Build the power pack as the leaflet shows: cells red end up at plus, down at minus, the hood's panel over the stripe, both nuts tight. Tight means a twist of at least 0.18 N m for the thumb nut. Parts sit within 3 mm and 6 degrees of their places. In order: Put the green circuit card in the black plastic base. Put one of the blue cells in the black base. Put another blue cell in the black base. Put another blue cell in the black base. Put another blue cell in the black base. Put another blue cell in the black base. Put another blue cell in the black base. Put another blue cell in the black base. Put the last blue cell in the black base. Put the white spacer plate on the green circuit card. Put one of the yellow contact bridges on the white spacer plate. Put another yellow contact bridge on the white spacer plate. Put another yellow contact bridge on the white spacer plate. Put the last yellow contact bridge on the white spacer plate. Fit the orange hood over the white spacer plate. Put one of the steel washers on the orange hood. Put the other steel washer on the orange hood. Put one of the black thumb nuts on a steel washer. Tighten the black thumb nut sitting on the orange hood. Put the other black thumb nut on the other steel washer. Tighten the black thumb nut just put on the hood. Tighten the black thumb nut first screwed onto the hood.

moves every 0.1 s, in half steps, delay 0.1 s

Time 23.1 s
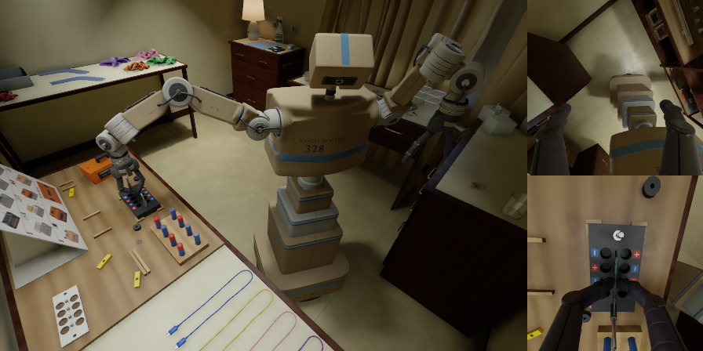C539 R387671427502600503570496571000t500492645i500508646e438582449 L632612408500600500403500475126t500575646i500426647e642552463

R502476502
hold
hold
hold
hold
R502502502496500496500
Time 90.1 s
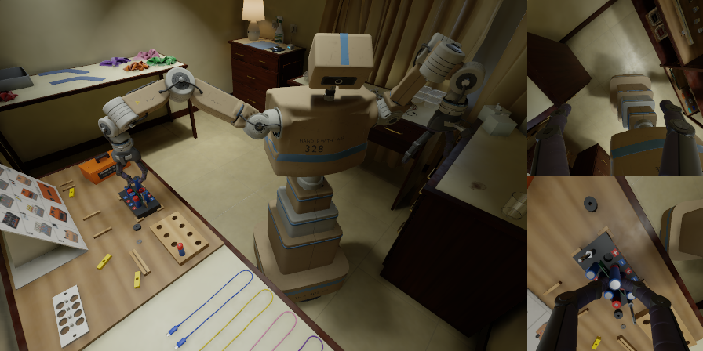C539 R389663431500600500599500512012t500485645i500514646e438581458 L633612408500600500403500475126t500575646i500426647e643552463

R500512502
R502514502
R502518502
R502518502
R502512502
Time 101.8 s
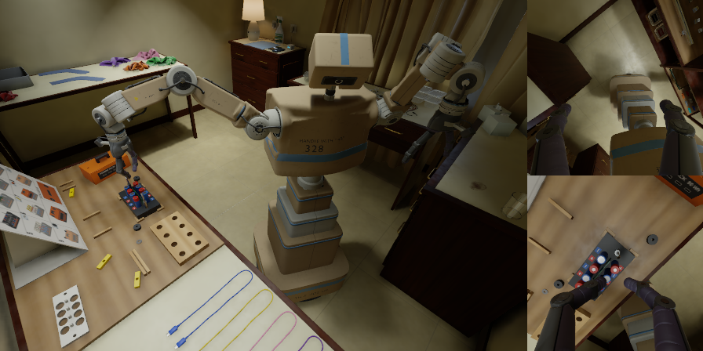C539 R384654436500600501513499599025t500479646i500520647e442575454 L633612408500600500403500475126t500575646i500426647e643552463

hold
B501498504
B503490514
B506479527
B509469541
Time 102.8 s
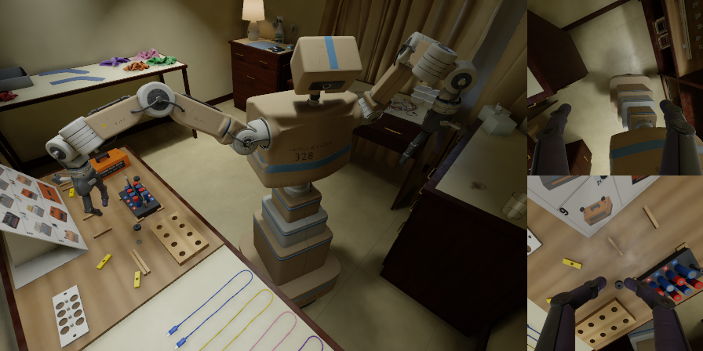C539 R380655369500600501485499599025t500479646i500520647e431575402 L627612410500600500414500449126t500575646i500426647e622552465

R502494504498500500500 B518447572
B517450567
R502496504 B514458556
B511465546
B508475533
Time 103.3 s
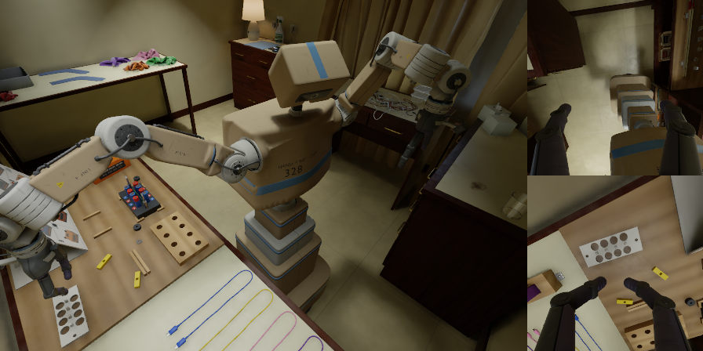C539 R390655318500600500464500593025t500479646i500520647e433574359 L623612410500600500426500432126t500575646i500426647e605552464

B504487518
hold
hold
hold
hold
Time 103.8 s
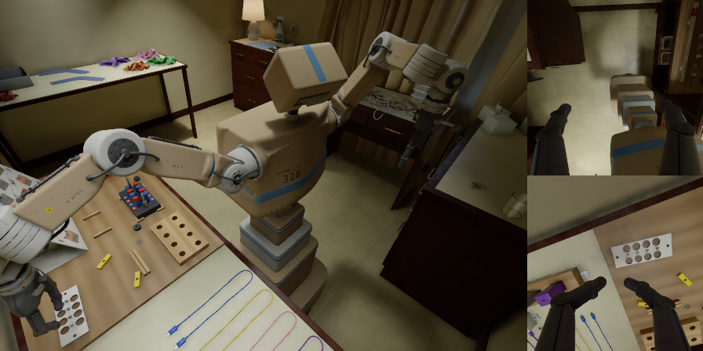C539 R394654308500600500460500592025t500479646i500520647e434575353 L622612411500600500430500429126t500575646i500426647e603552463

hold
hold
hold
R491490513500516500500t500494500i500506500
R482490523500532500500t500482500i500518500
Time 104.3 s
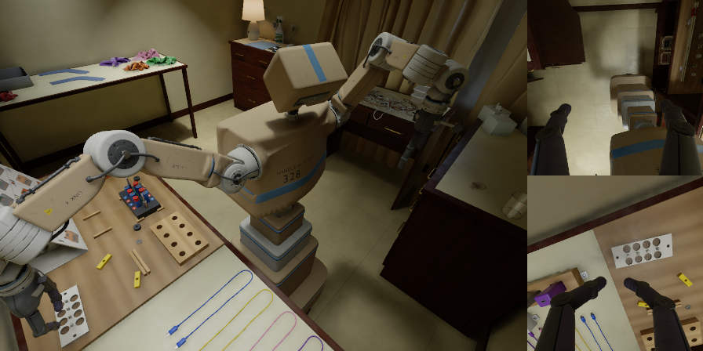C539 R394654308500600500461500592025t500479646i500521647e434575353 L622612411500600500430500429126t500575646i500426647e603552463

R478506528500550500500t500480500i500520500
R476526528500562500500
R476536528500568500500
R476538528500568500500
R478536526500568500500
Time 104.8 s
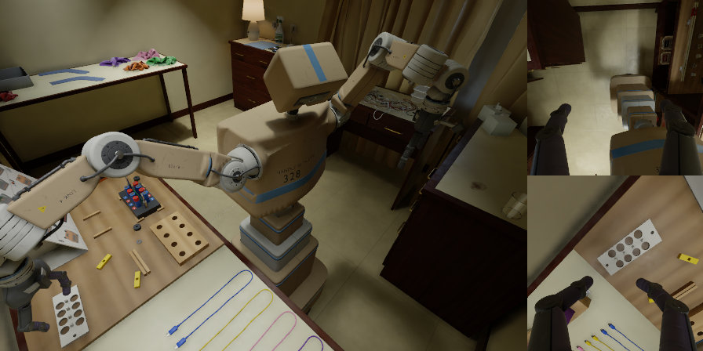C539 R387660315500600500513500599065t500459646i500540647e427581357 L622612411500600500430500429126t500575646i500426647e603552463

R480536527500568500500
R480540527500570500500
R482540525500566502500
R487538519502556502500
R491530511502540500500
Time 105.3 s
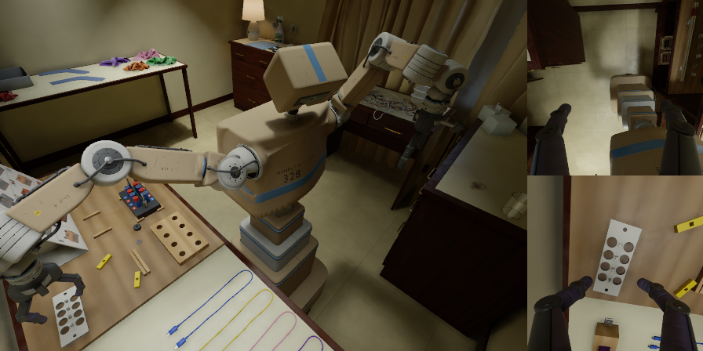C539 R382671320500600499568500574066t500458646i500541647e421589361 L622612411500600500430500429126t500575646i500426647e603552463

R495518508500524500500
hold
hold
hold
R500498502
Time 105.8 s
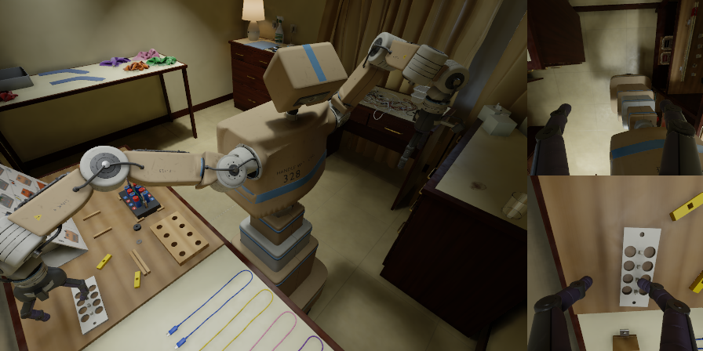C539 R381674322500600500578500563066t500458646i500541647e420591361 L622612411500600500430500429126t500575646i500426647e603552463

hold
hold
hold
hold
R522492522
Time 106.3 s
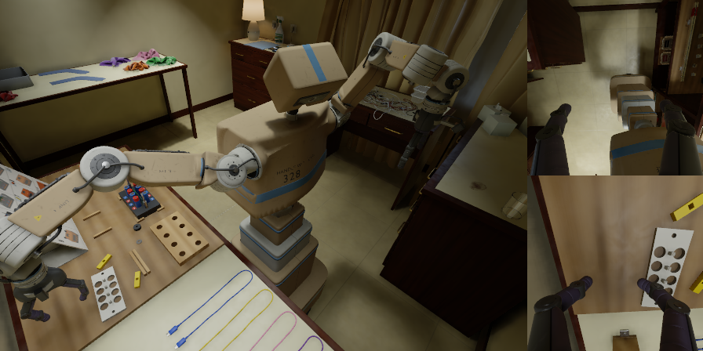C539 R381675321500600500578500563066t500458646i500541647e420592361 L622612411500600500430500429126t500575646i500426647e603552463

R543492537
R543494539
R534500533
R521502518
hold
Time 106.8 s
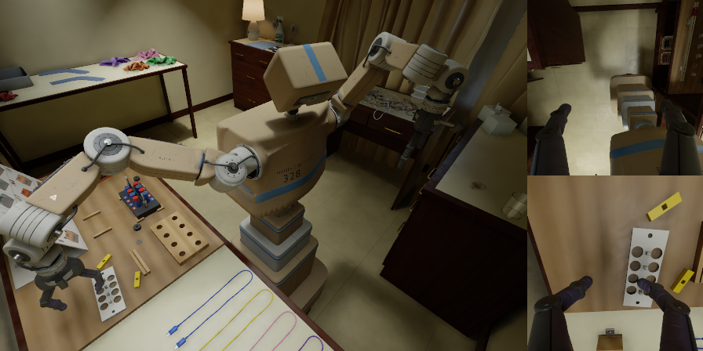C539 R389674329499600500578501563066t500458646i500541647e416588375 L622612411500600500430500429126t500575646i500426647e603552463

hold
R500498504
hold
hold
R500470502
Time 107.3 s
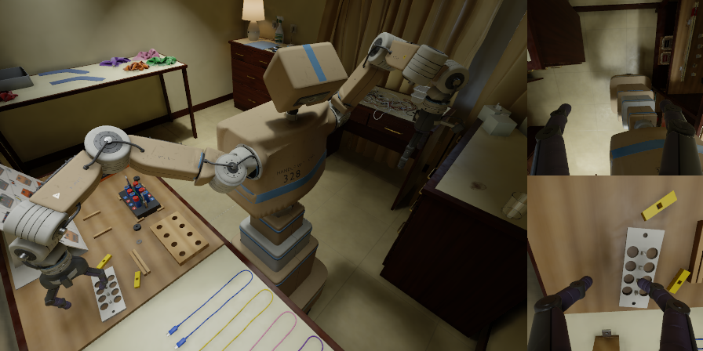C539 R390675329500600500578500563066t500458646i500541647e416588375 L622612411500600500430500429126t500575646i500426647e603552463

R500440502
R502422502
R502420502
R502434502
R500450502e525466484
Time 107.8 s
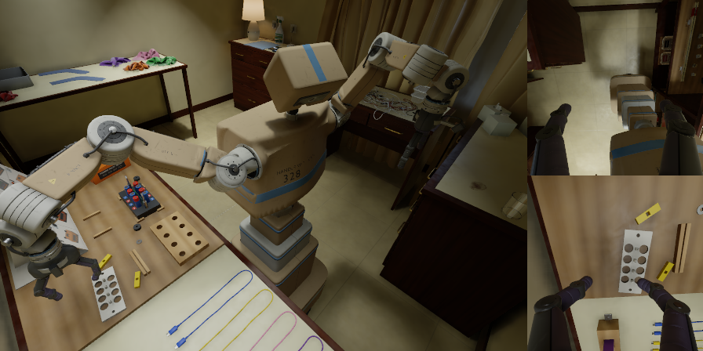C539 R390659329500600500578501563066t500458646i500541647e422578374 L622612411500600500430500429126t500575646i500426647e603552463

R500474502
hold
hold
hold
hold
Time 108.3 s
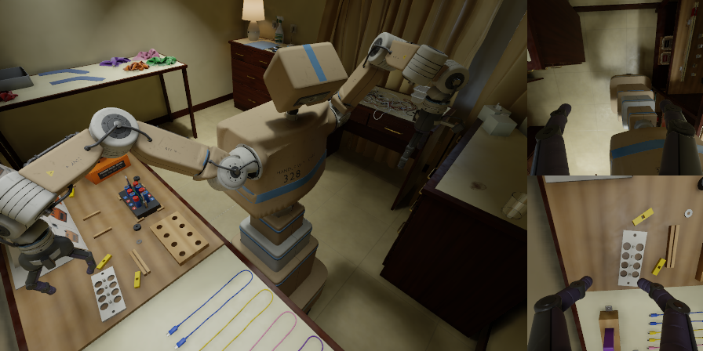C539 R390654329500600500578500563066t500458646i500541647e424575373 L622612411500600500430500429126t500575646i500426647e603552463

hold
B503503493
B508509479
B514516465
B519523452
B523528441
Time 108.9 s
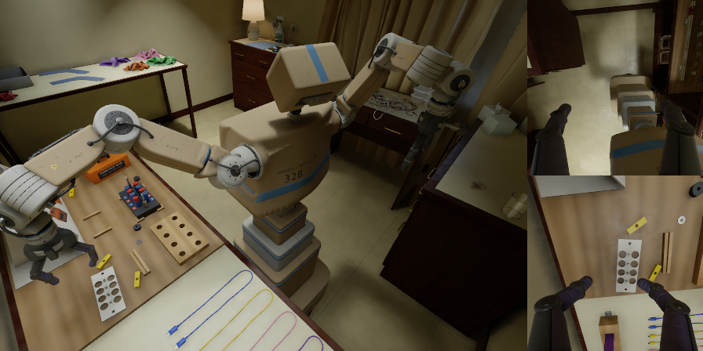C539 R388655340500600500582500557066t500458646i500541647e426575384 L625612404500600500424500434126t500575646i500426647e613552456

B526530434
B529532428
B530534425
B529533428
B528531431
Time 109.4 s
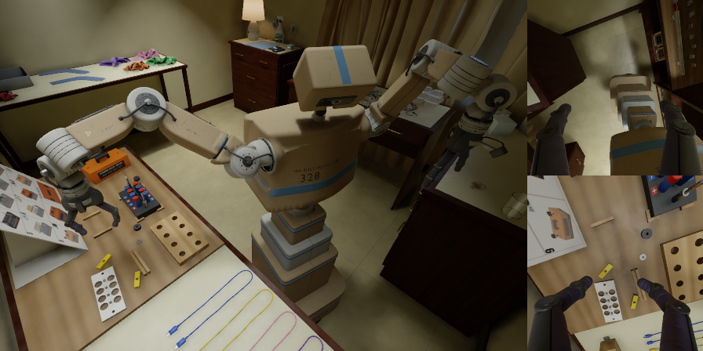C539 R389654382500600500595500532066t500458646i500541647e436576411 L634612378500600500409500458126t500575646i500426647e635552433

B524528440
B519523452
B514517463
B508509479
hold
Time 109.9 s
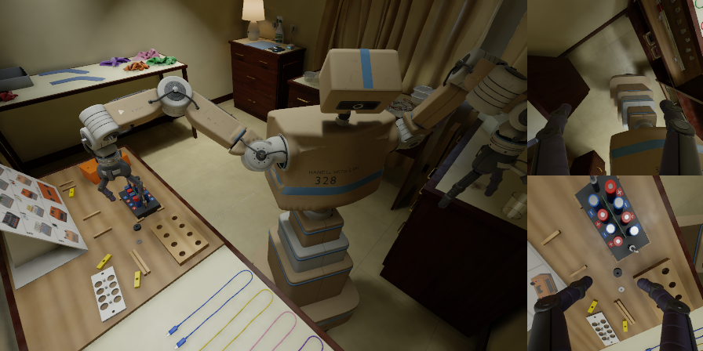C539 R394654405500600500599500517066t500458646i500541647e445576427 L636612362500600500404500473126t500575646i500426647e645552416

hold
hold
hold
hold
hold
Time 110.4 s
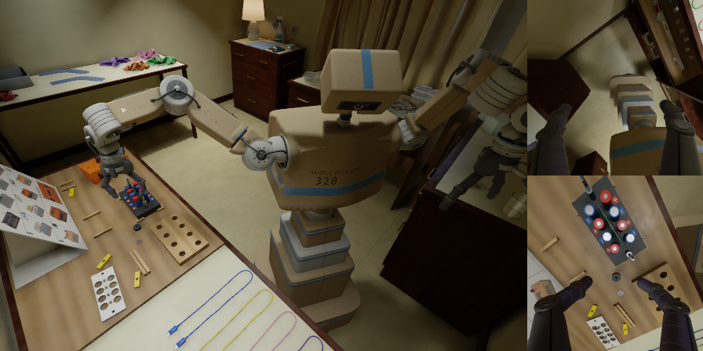C539 R394654406500600500599500516066t500458646i500541647e446575427 L636612361500600500404500473126t500575646i500426647e646552416

hold
R502504470500494500500
R505510434500486500500
R507518408500482500500
R505524400500480500500
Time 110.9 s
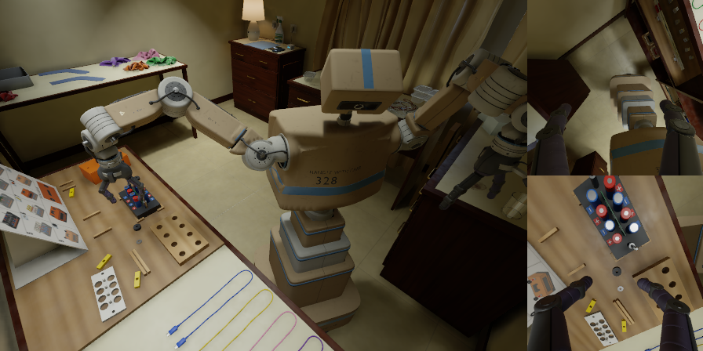C539 R395656396500600500597500522066t500458646i500541647e444577420 L636612361500600500404500473126t500575646i500426647e645552416

R506528396498478500500
R506528394498478500500
R506528394498478502500
R506528396500478502500
R506528394498478500500
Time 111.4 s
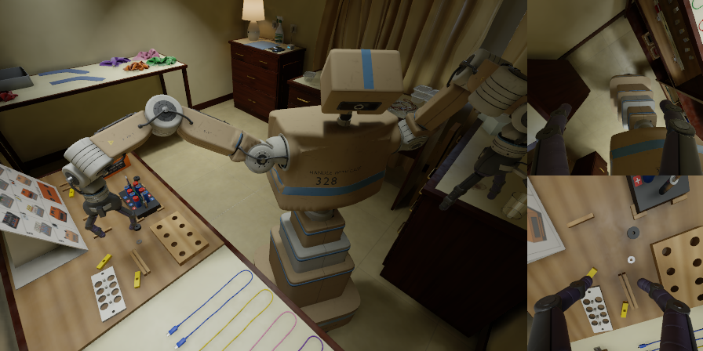C539 R396664368500600500591500541066t500458646i500541647e441583398 L636612361500600500404500473126t500575646i500426647e646552416

R506528396498480500500
R505528398498480502500
R505526404498480502500
R503522426496484500500
R503516452496490500500
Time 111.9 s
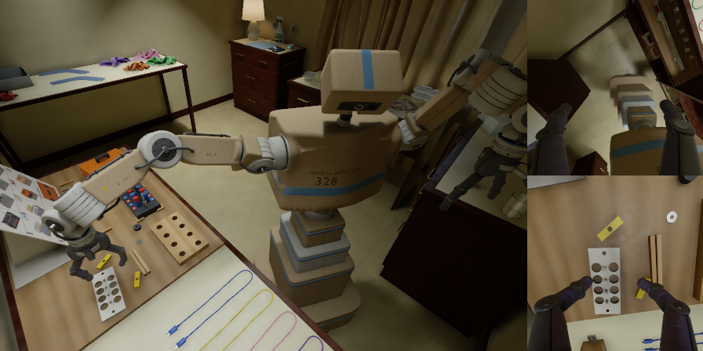C539 R397673341500600501582499557066t500458646i500541647e446594375 L636612361500600500404500473126t500575646i500426647e646552416

R502506476
R501498492498498502500
hold
hold
hold
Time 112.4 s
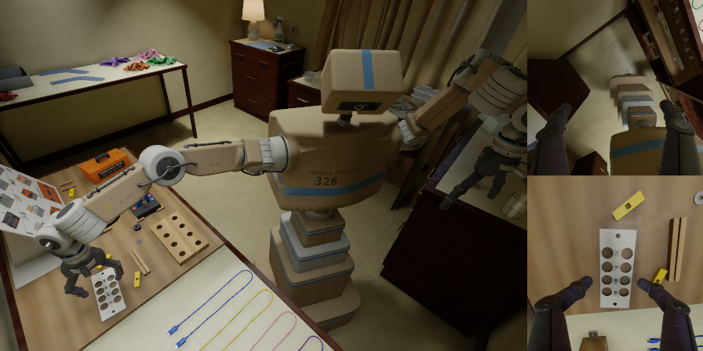C539 R397675336500600500580500560066t500458646i500541647e447596372 L636612361500600500404500473126t500575646i500426647e646552416

hold
hold
hold
R504494506
hold
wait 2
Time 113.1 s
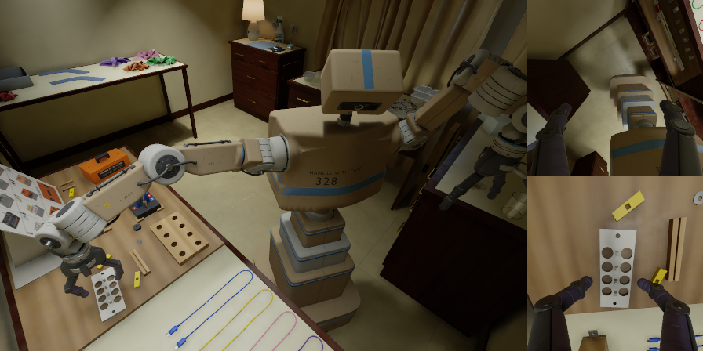C539 R397675336500600500580500560066t500458646i500541647e447595373 L636612361500600500404500473126t500575646i500426647e646552416

R506504506
R507514509
R505532508
R504542506
R502534504
R502518502
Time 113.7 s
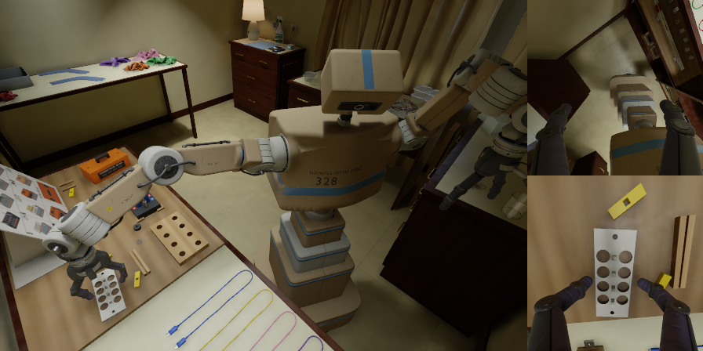C539 R398682337500600500580500560066t500458646i500541647e445599373 L636612361500600500404500473126t500575646i500426647e646552416

hold
hold
hold
R502500502t500505500i500495500
R502498504
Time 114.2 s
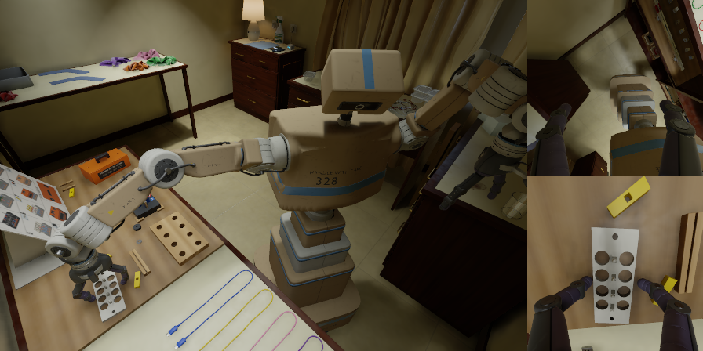C539 R398683337500600501580499560066t500458646i500541646e445599373 L636612361500600500404500473126t500575646i500426647e645552416

Rt500505500
Rt500505500i500495500
Rt500505500i500495500
Rt500505500
R502494502t500501500i500499501
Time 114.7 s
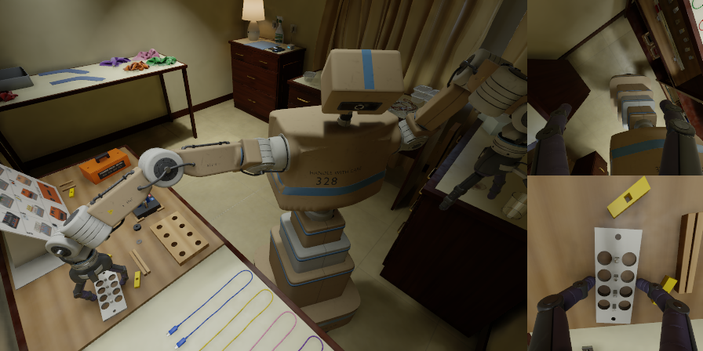C539 R398683337500600500580500560057t500464646i500538646e445599374 L636612361500600500404500473126t500575646i500426647e646552416

R502488502t500503500i500495500
R502478502i500494500
R504466504t500503499
R504450504t500504499i500495499
R504440504t500504499i500495499
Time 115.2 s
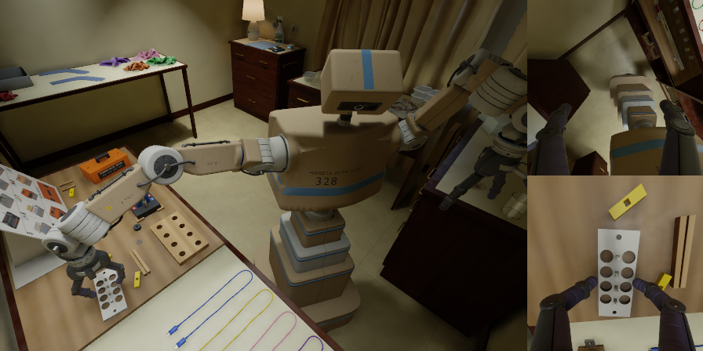C539 R398677337500600500580500560049t500467646i500532646e446595374 L636612361500600500404500473126t500575646i500426647e646552416

R504448504t500504500i500496500
R504464504t500504501i500496501
R502482504t500503501i500497501
Rt500504501i500496501
Rt500505500i500495500
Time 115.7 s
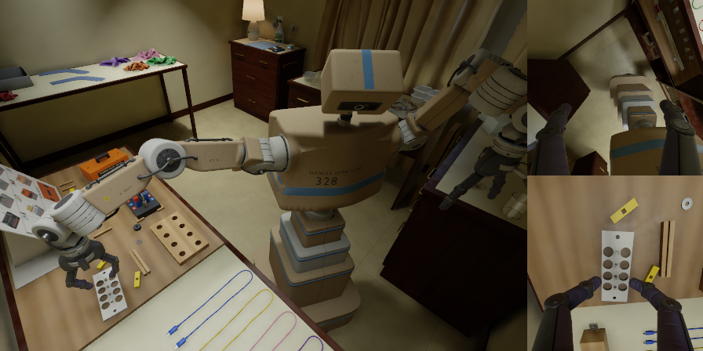C539 R398670337500600500580500560038t500473646i500527647e448592373 L636612361500600500404500473126t500575646i500426647e646552416

Rt500505500i500495500
Rt500506500i500494500
Rt500505500i500495500
Rt500505500i500495500
Rt500505500i500495500
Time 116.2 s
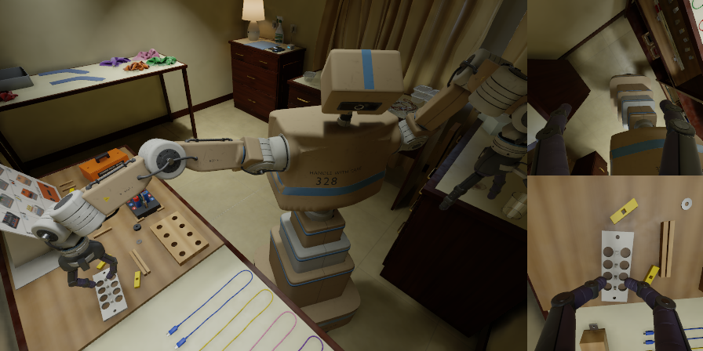C539 R398670337500600500580500560021t500481646i500519647e448592373 L636612361500600500404500473126t500575646i500426647e646552416

Rt500505500i500495500
Rt500505500i500495500
Rt500505500i500495500
Rt500505500i500495500
Rt500505500i500495500
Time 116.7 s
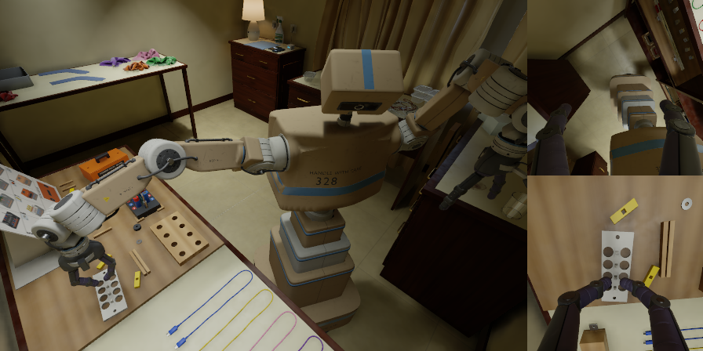C539 R398670337500600500580500560007t500489646i500512647e448592373 L636612361500600500404500473126t500575646i500426647e646552416

Rt500505500i500494500
R504498502t500498500i500502500
R506510502t500482500i500516500
R506524502500502500500t500474500i500529500
R506522502t500471500i500528500
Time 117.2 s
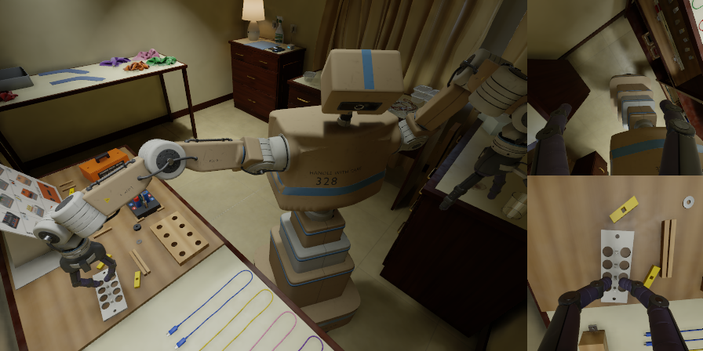C539 R399672337500600500580500559028t500477647i500522647e447593373 L636612361500600500404500473126t500575646i500426647e646552416

R504510502
hold
hold
hold
hold
R502512504
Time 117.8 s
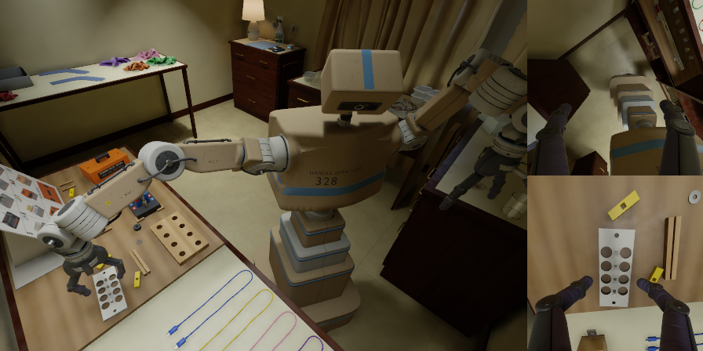C539 R399674337500600500581500559065t500459646i500540647e447594374 L636612361500600500404500473126t500575646i500426647e646552416

R502528504
R502534502
R504530502
R504520504498500502500
R504512504
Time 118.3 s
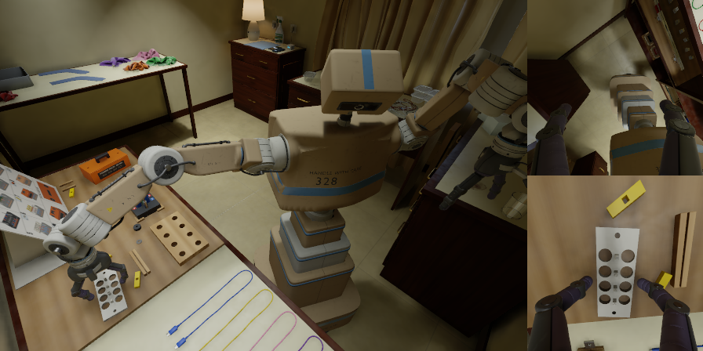C539 R399682337500600500581500559065t500458646i500540647e445597374 L636612361500600500404500473126t500575646i500426647e646552416

R502504504
hold
hold
Rt500505500i500495500
hold
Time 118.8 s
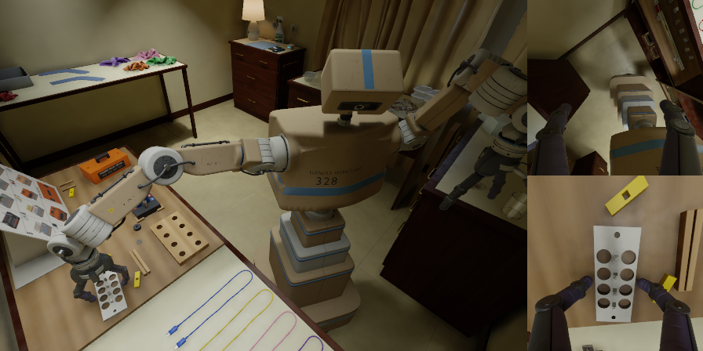C539 R399683337500600500581500559065t500459646i500541647e445598374 L636612361500600500404500473126t500575646i500426647e646552416

hold
Rt500505500i500495500
Rt500505500i500495500
R500496502t500506500
R502492502t500502499i500496500
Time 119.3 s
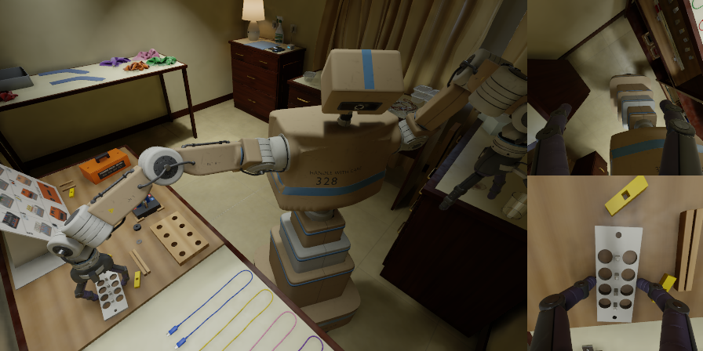C539 R399683337500600500581500559057t500466647i500539647e445598374 L636612361500600500404500473126t500575646i500426647e646552416

R502488504t500502499i500494500
R502476504t500503499i500493499
R502462502t500504499
R504448502
R504440504
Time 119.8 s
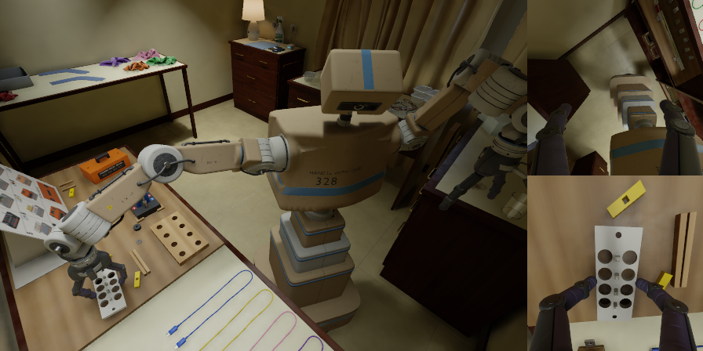C539 R399676337499600500581501559056t500465646i500538647e446594374 L636612361500600500404500473126t500575646i500426647e646552416

R504448504
R504464504
R502482504
hold
hold
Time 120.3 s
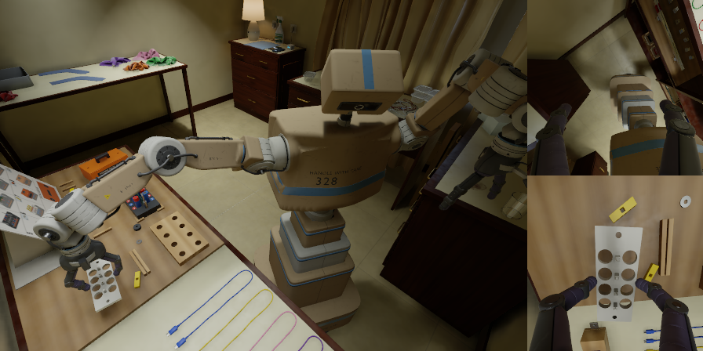C539 R399669337499600500581501559056t500465646i500538647e448591374 L636612361500600500404500473126t500575646i500426647e646552416

R500488534
R495478566500498500500
R493472592500496500500
R493470602500494500500e479474575
R492470608502494498500
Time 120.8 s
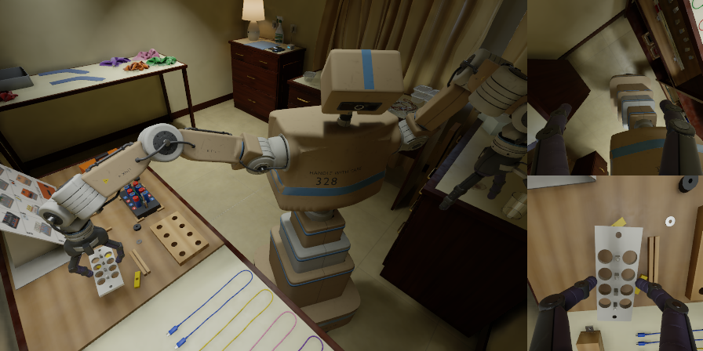C539 R397665351499600499579501561056t500465646i500538647e443584389 L636612361500600500404500473126t500575646i500426647e646552416

R490470610502494498500
R490470610502496500500
R492470610502496500500
R492470608502496500500
R492472606502494500500
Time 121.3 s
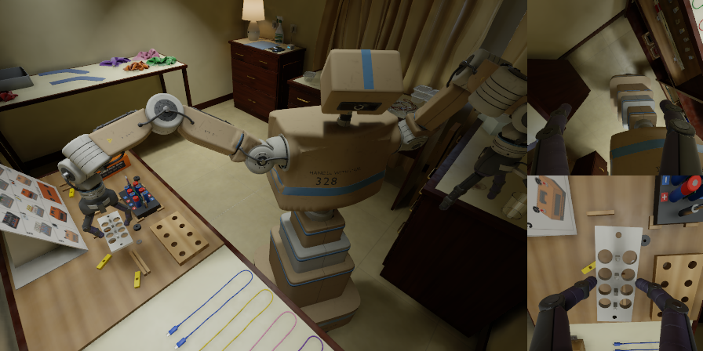C539 R394658378500600499576501564056t500465646i500538647e443577410 L636612361500600500404500473126t500575646i500426647e645552416

R490476608502494500500
R490480608502494500500
R490484606
R490486608502496500500
R490488604500494500500
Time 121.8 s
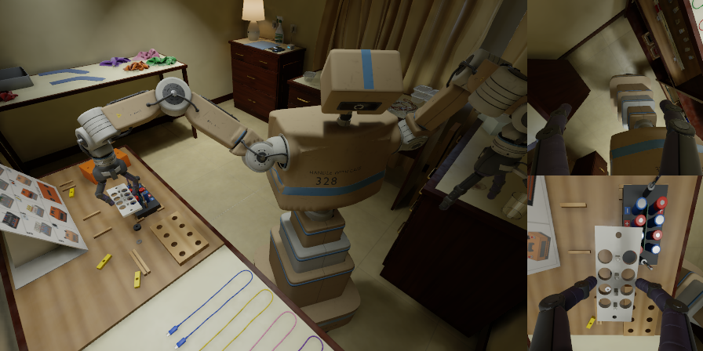C539 R390653410500600500573500568056t500465646i500538647e446573423 L636612361500600500404500473126t500575646i500426647e645552416

R491492596
R493500574502498500500
R494506550502498500500
R498508524
R501508508
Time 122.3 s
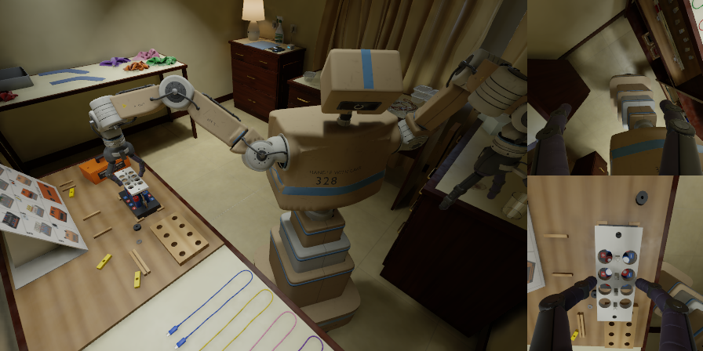C539 R388654426500600499571500570056t500465646i500538647e446575428 L636612361500600500404500473126t500575646i500426647e645552416

R502504502
R502500502
hold
hold
hold
hold
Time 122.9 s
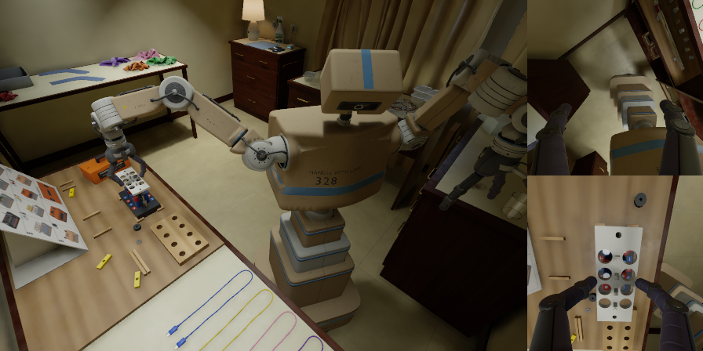C539 R388655426500600500571500570056t500465646i500538647e446575429 L636612361500600500404500473126t500575646i500426647e645552416

hold
R502498500
hold
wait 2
R500506502500498500500
R498512502502498498500
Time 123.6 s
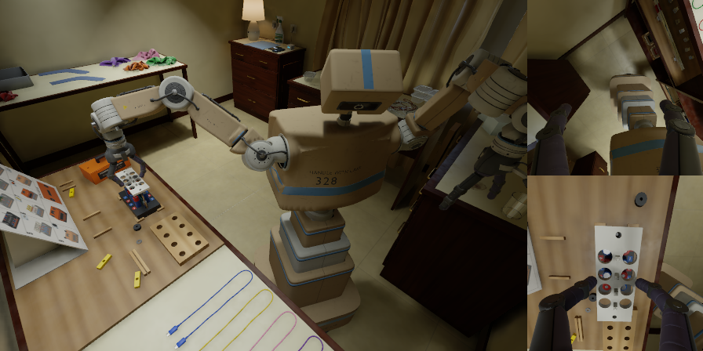C539 R388656426500600500571500571056t500465646i500538647e446576429 L636612361500600500404500473126t500575646i500426647e645552416

R500512502
R502508502
R502506502
R502504502
R502504502
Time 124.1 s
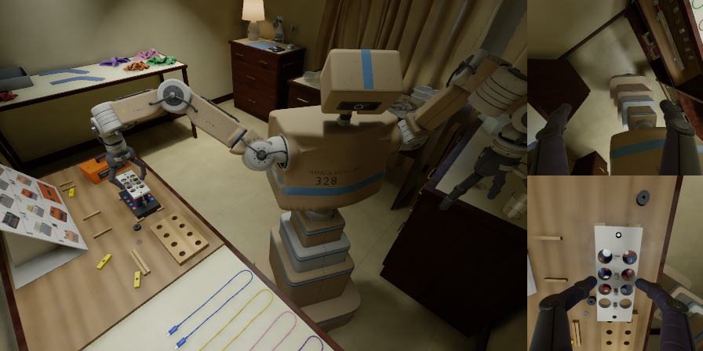C539 R387659426501600501571499571056t500465646i500538647e445577428 L636612361500600500404500473126t500575646i500426647e645552416

R502504502
R502502502
hold
hold
hold
R502510504
